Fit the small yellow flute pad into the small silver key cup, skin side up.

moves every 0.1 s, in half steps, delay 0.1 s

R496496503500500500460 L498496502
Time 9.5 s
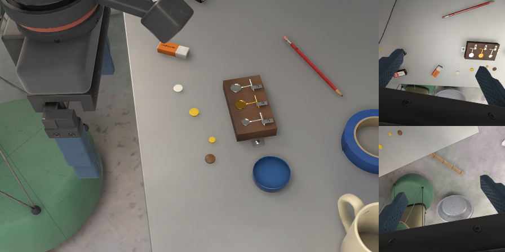C556 R473593314500600500499500400110e358553263 L529605414500600500499500400110e479567530

R504506511500500498460
R514520528499500496460
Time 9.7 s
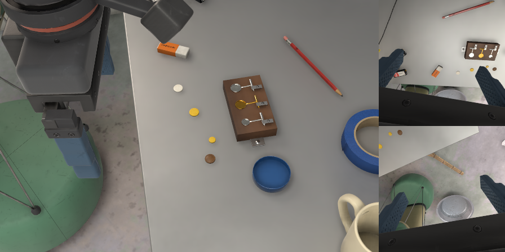C556 R473593314500600500499500400102e358553263 L529605414500600500499500400110e479567530

R528540549499500494460 L496498503
R540556567500500490460
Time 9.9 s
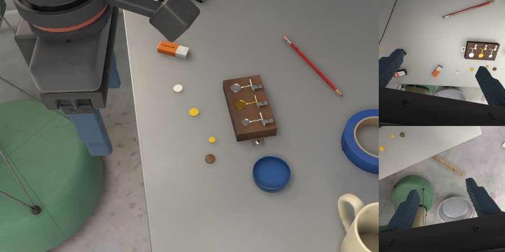C556 R475596317501600500499500400060e360553263 L529605414500600500499500400110e479566530

R546568574500500490468
R546574576502500487500
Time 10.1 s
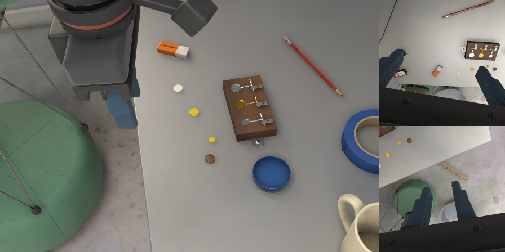C556 R480602324505600500499500400021e364550265 L529605414500600500499500400110e479567530

R546580574502500487500
R541582571502500487500
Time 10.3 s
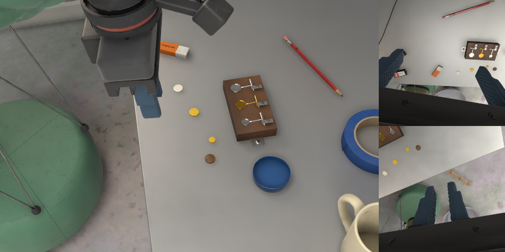C556 R485611332508600500499500400019e370547268 L529605414500600500499500400110e479567530

R541584569502500487500
R540588567502500487500
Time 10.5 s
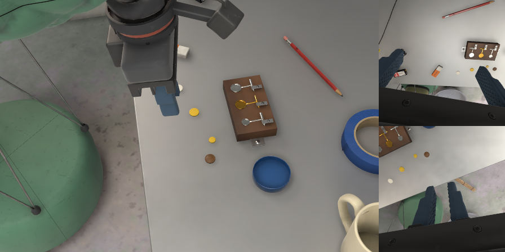C556 R491622340513599499499500400019e380543271 L529605414500600500499500400110e479566530

R537592564502500487500
R534596558502500487500
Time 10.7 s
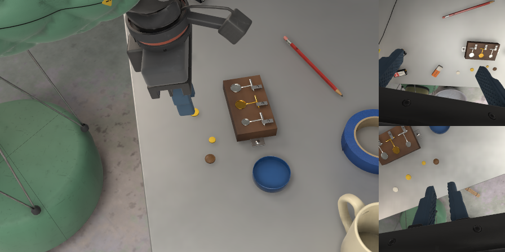C556 R494629345516599500499500400019e384542273 L529605414500600500499500400110e479566530

R530594549502500487500
R525594542500500488500
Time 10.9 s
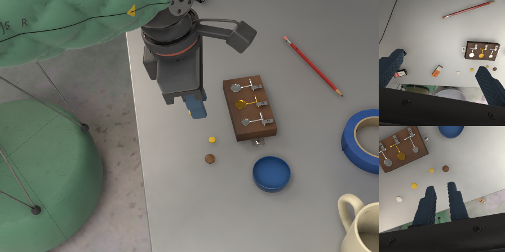C556 R498639351520598500499500400019e392541276 L529605414500600500499500400110e479566530

R519578533500500490500
R511556524500498492500
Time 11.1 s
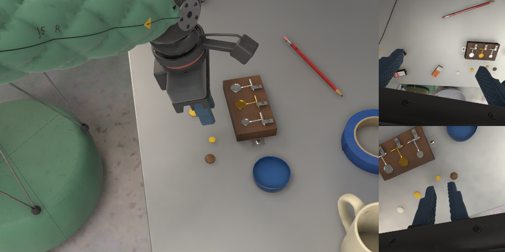C556 R501651355524597499499500400019e402540281 L529605414500600500499500400110e479566530

R504528511
hold
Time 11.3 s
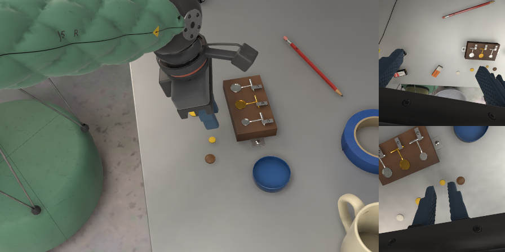C556 R502654357525597500500500400019e404540282 L529605414500600500499500400110e479566530

hold
R498498502
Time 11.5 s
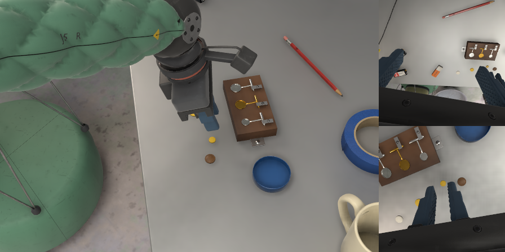C556 R502655357526597500500500400019e405541282 L529605414500600500499500400110e479566530

hold
R502510502
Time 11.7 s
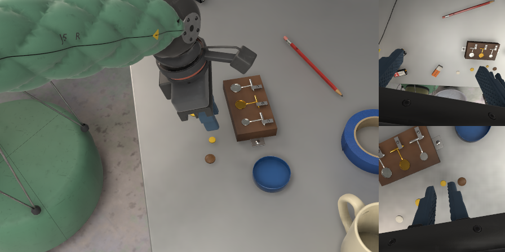C556 R502655357526597500500500400019e405541282 L529605414500600500499500400110e479566530

R507528503
R507546503
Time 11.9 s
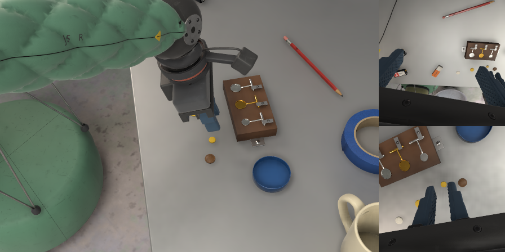C556 R502657357526597500500500400019e406541282 L529605414500600500499500400110e479566530

R505552503
R500544502
